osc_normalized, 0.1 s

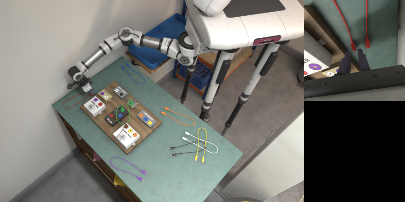R 820 -80 41, -24 -9 -97, 33 -94 0, 20. Base. Camera 678 909 1385, -14 -52 -84, -97 23 2

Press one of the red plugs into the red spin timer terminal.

[0.001, 0.000, 0.000, -0.006, 0.030, 0.000, 0.64, 0.000, 0.000, 0.000]
